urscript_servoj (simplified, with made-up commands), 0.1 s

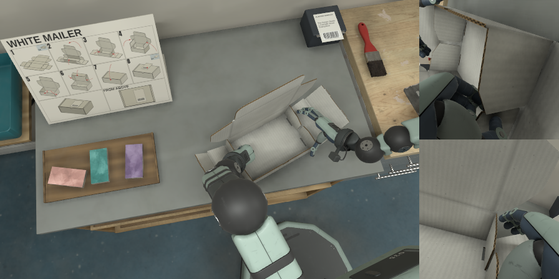R joints 97 43 46 122 -2 49 -30, 489 -80 69, 22 54 -81, 97 -18 15, 81, tips 12 -29 91, 18 108 92, 3 108 93, -11 108 89. L joints 118 6 0 103 -29 5 -100, 512 132 32, 41 13 -90, -6 99 11, 0, tips 15 -30 91, 16 -41 91, 6 -38 50, -9 -36 47. Torso joints 788. Base. Camera 307 310 1006, 29 -12 -95, -40 -92 -1
right: servoj([1.6843, 0.7464, 0.8068, 2.1353, -0.0339, 0.8635, -0.5216])
right: rq_move(0)
right: set_thumb([0.012, -0.029, 0.091])
right: set_index([0.018, 0.108, 0.092])
right: set_middle([0.003, 0.108, 0.093])
right: set_ring([-0.011, 0.108, 0.089])
left: servoj([2.0599, 0.1093, -0.0003, 1.8003, -0.5108, 0.0941, -1.7382])
left: rq_move(255)
left: set_thumb([0.015, -0.030, 0.091])
left: set_index([0.016, -0.041, 0.091])
left: set_middle([0.006, -0.038, 0.050])
left: set_ring([-0.009, -0.036, 0.047])
set_torso([0.788])
set_base([0.000, 0.000, 0.0000])

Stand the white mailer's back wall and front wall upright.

right: servoj([1.6765, 0.7412, 0.8019, 2.1251, -0.0620, 0.8678, -0.5461])
right: set_thumb([0.007, -0.028, 0.093])
right: set_index([0.018, 0.107, 0.092])
right: set_ring([-0.011, 0.108, 0.090])
left: servoj([2.0362, 0.1138, 0.0005, 1.7724, -0.5137, 0.0728, -1.7336])
left: set_thumb([0.020, -0.053, 0.075])
left: set_index([0.021, -0.024, 0.074])
left: set_middle([0.005, -0.038, 0.053])
set_base([0.000, 0.000, -0.0002])
